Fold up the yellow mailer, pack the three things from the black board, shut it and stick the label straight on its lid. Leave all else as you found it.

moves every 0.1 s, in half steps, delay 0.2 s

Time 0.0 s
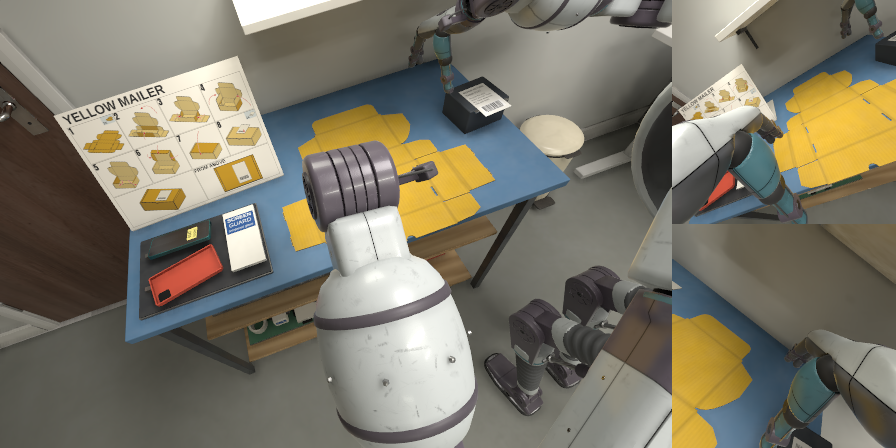C556 R544624439500600500457500590119t521486652i530630654m506630655e663601447 L486619327500600499543499410119t521513652i530370654m506370654e522618208

hold
Lt508495502i500496498m500499500
Lt545468501i502482492m500489498
Lt571431484i504471484m500472494
Lt560402459i506466476m500458485
Lt511397443i506470473m501457476
Lt477427456i504481481m501478485
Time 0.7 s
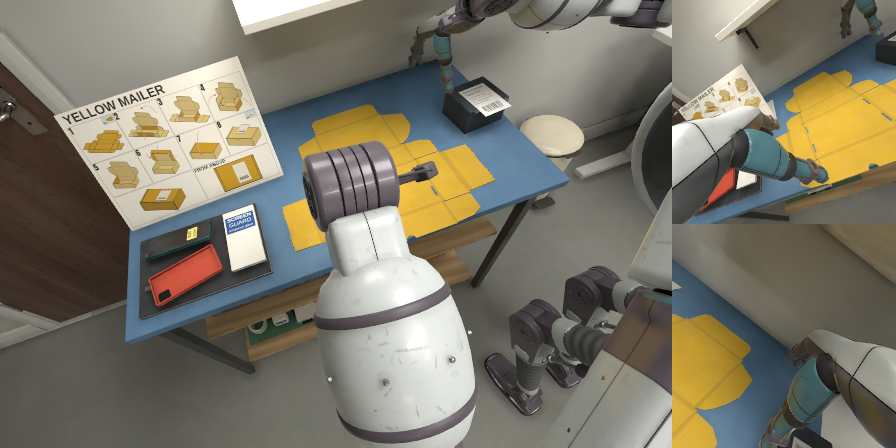C556 R544624439500600500457500590119t521486652i530630654m506630655e663601447 L486619327500600499543499410096t585465646i533348643m506348651e522618208

Lt477466479i501494493m500488489
Li499501501m500498497
Lt497509508i491528521m499529518
Lt491527515i489569531m499588522
Lt478543513i492594521m501619480
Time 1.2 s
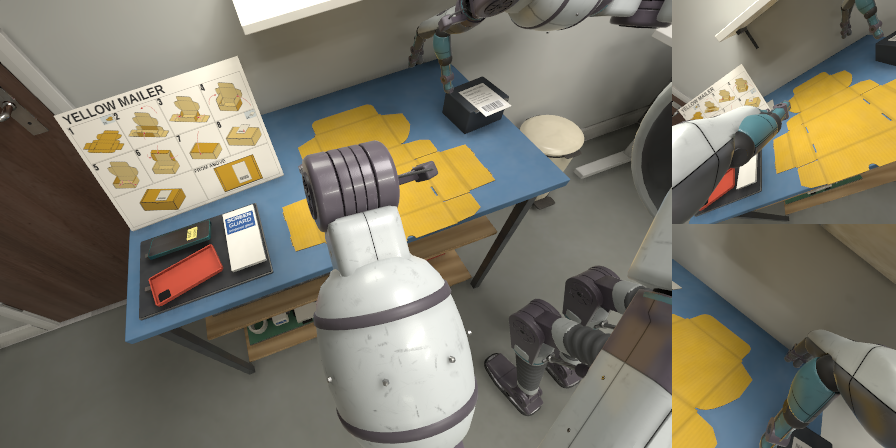C556 R544624439500600500457500590119t521486652i530630654m506630655e663601447 L486619327500600499543499410032t577376594i536332630m506316631e522618208

Lt463552499i497573505m503590446
Lt467542494
Lt479526493i500508498
Lt489512496i500499500m501502492
Li499497501m500500494
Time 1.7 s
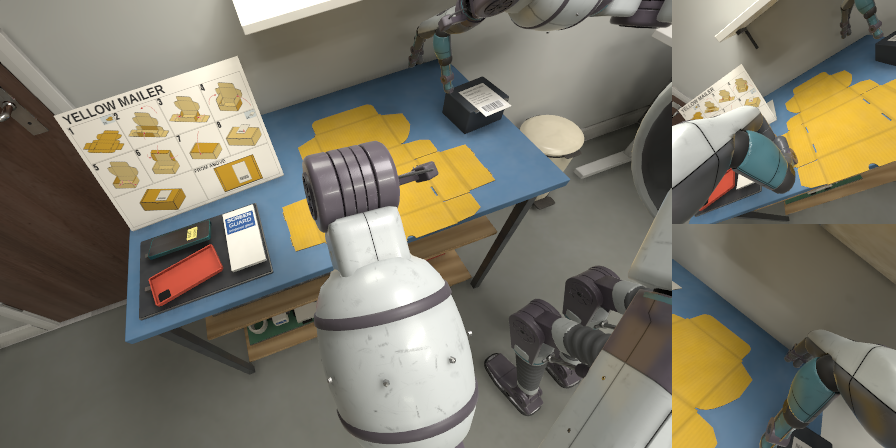C556 R544624439500600500457500590119t521486652i530630654m506630655e663601447 L486619327500600499543499410000t544435606i526444652m508445600e522618208

Rt509505502i500504498m500501500 Lt489507497i499495500
Rt546532501i502518492m500511498 Lt489508497i499494500
Rt571569484i504529484m500528494 Lt489508498i498491500
Rt560598459i506534476m500541485 Lt491509497i496483505
Rt511603443i506530473m501543476 Lt496505497i497490503
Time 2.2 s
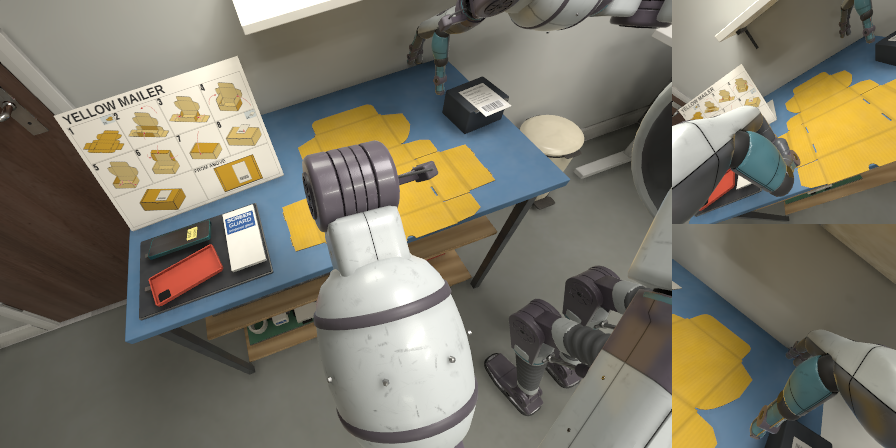C556 R544624439500600500457500590114t554505655i531642648m506638654e663601447 L486619327500600499543499410000t541440606i528449649m508446593e522618208

Rt477573456i504519481m501523484 Lt496502497i498491504
Rt477534480i501507493m500512489 Li499499502
Rt488509496i498499501m500503497 Li500504500
Rt497490509i491471522m499476515
Rt490473515i488429532m499410522 Lt500499499i499498501
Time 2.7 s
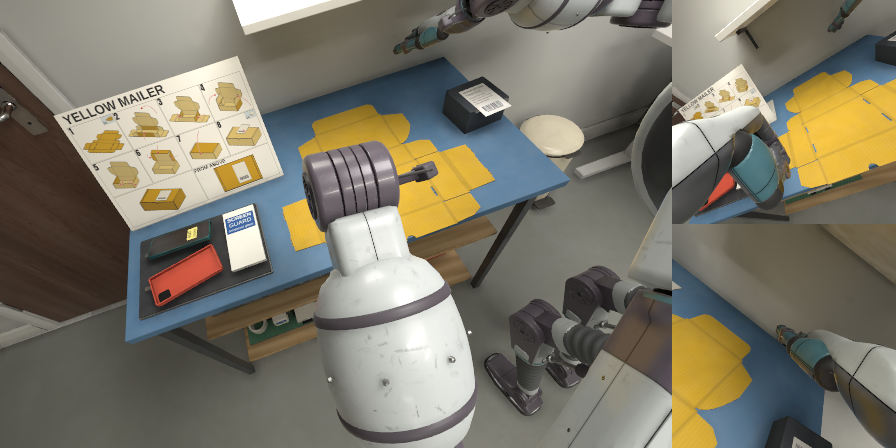C556 R544624439500600500457500590035t579624594i537672626m506686630e663601447 L486619327500600499543499410000t530447601i525435654m508446593e522618208

Rt478457512i493405522m501378480 Li499498501
Rt463448498i498423504m503408444 Lt499499499i500499501
Rt467458491m502463447
Rt480475493i501486496 Li500502500
Rt491493494i501494498m501499494 Li500503500
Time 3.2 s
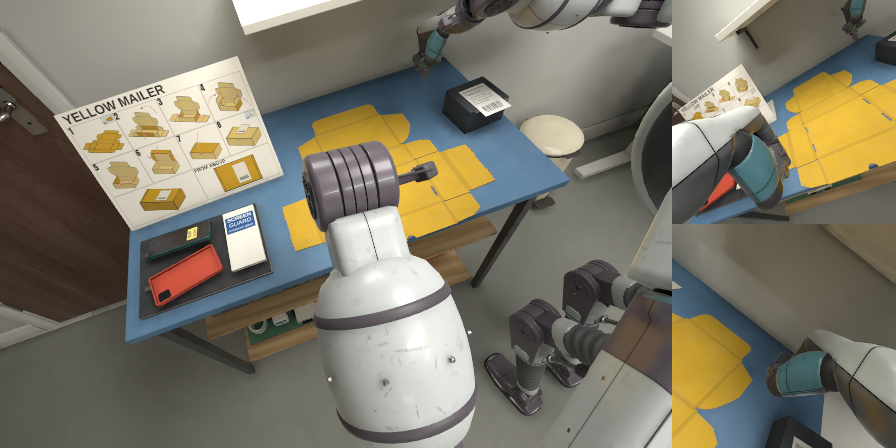C556 R544624439500600500457500590000t546572607i525568656m507557606e663601447 L486619327500600499543499410000t530446600i525436654m508446593e522618208

Rt497498498 Li501504499
Rt497498498i501495499m500500499 B499501500
Rt498498499i500499500 B498503500
Rt498499499i500498499 Li500501500 B495506499
Ri499500500 B492510498
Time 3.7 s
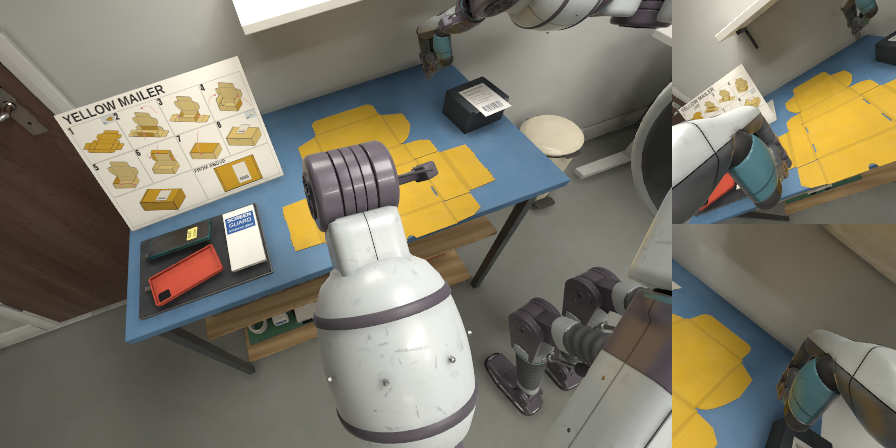C556 R544624439500600500457500590000t531555600i526559653m509554593e663601447 L486619327500600499543499410000t529446600i526440654m508446593e522618208

Ri500501500 B489514497
Ri500501500 B486517497
Li500501500 B484520497
Ri500501500 B481522497
Li500501500 B479525496
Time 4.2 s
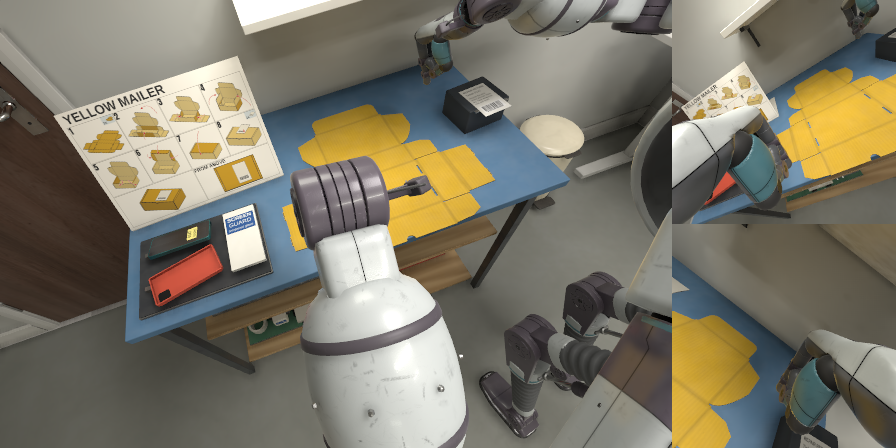C556 R542624432500600500457500590000t530554600i526559653m508554593e661601441 L483619321500600499542499409000t529446600i526440654m508446593e519618202

B477528495
B476531495
B474533495
B472535494
B470537494
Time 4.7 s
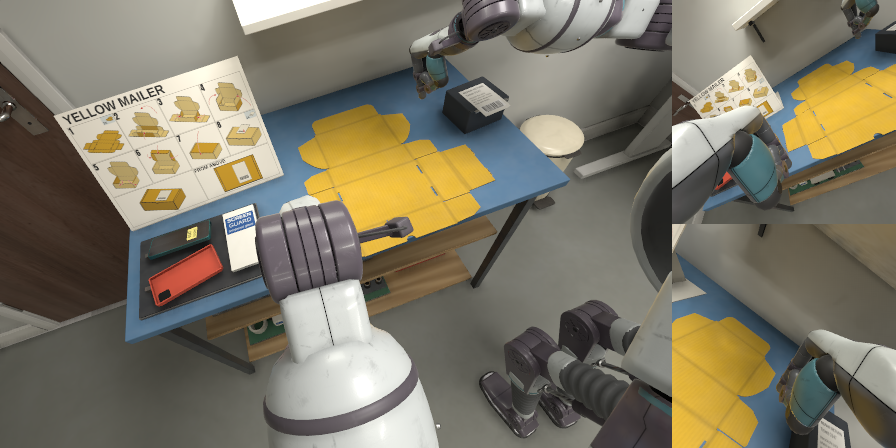C556 R536624418500600500459500591000t530554600i526559653m508554593e656601425 L476619308500600499541499409000t529446600i526441653m508446593e510618189

B468539494
B467540494
B467542493
B466542493
B466543493
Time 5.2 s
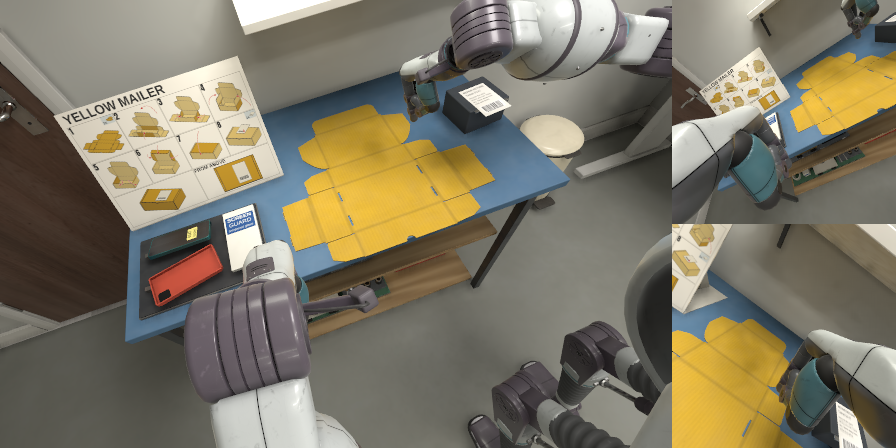C556 R528624398500600500461500592000t530554600i526559653m508554593e648601403 L465619289500600499539499408000t529446600i526441653m508446593e498618170

B465543493
B465543493
B465543493
B466542493
B467542493
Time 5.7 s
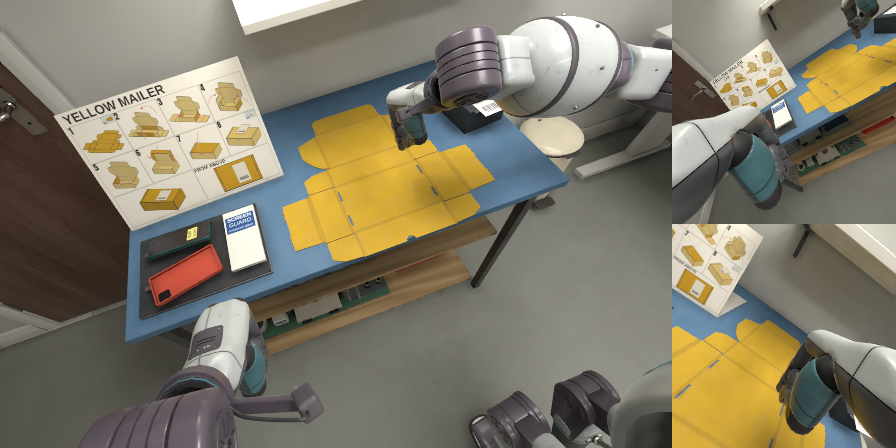C556 R519624375500600500463500593000t530554600i526559653m508554593e639601378 L453619268500600499537499407000t529446600i526441653m508446593e483618149

B468540493
B468539494
B469538494
B471536494
B473534494
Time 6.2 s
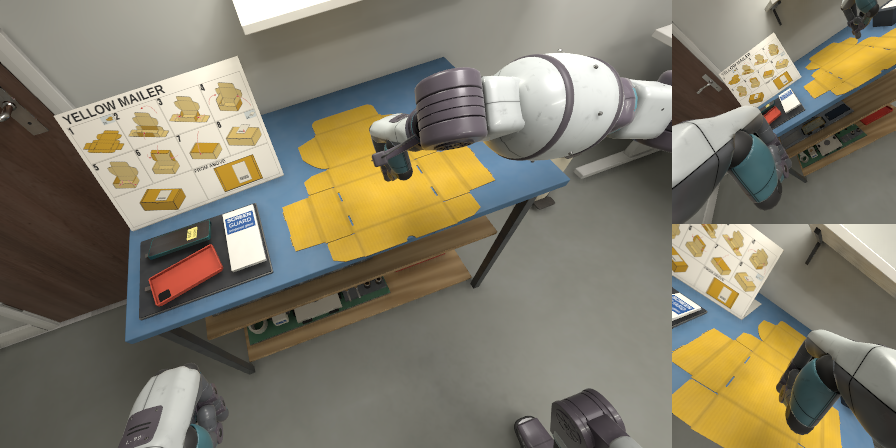C556 R509624355500600500465500594000t530554600i526559653m508554593e629601354 L441619249500600499535499406000t529446600i526441653m508446593e468618129

B475531495
B477529496
B479526496
B481524496
B483521496
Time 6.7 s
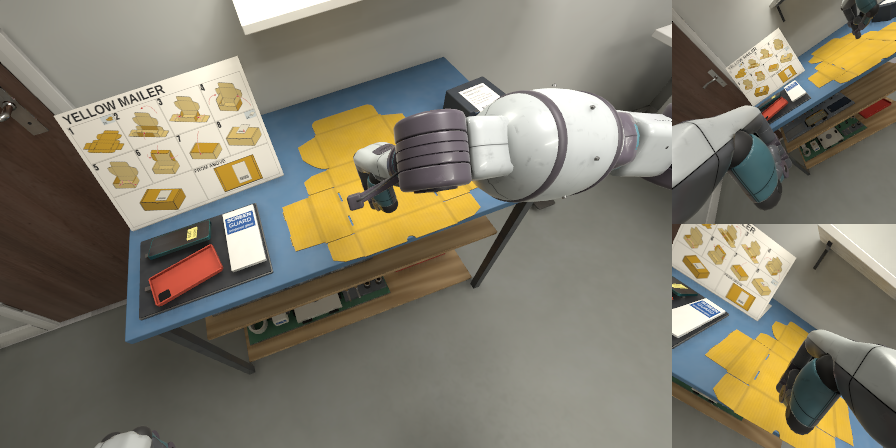C556 R501624339500600500467500594000t530554600i526559653m508554593e621601335 L431619234500600499533499406000t529446600i526441653m508446593e455618113

B485518497
B488514498
B491510498
B494507499
B497504499
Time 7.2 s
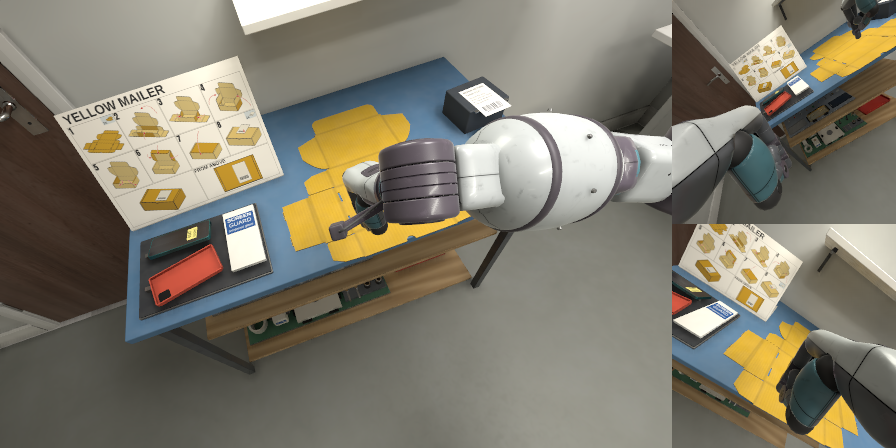C556 R497624329500600500468500595000t530554600i526559653m508554593e616601324 L425619225500600499532499405000t529446600i526441653m508446593e448618103

hold
hold
hold
hold
hold
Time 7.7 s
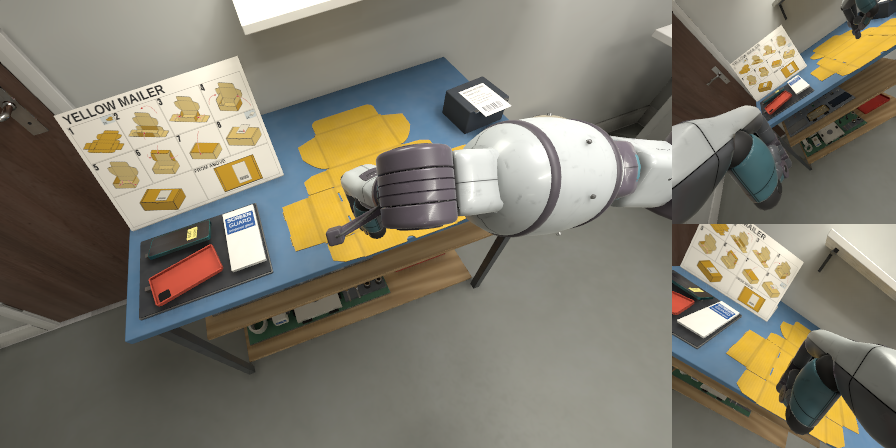C556 R496624328500600500468500595000t530554600i526559653m508554593e615601322 L425619225500600499532499405000t529446600i526441653m508446593e446618101

hold
hold
hold
R500494500e496510494 L500496500
R500482500e489528480 L500484500e499492502
R498464499502500501500e481532468 L500468500e499480506
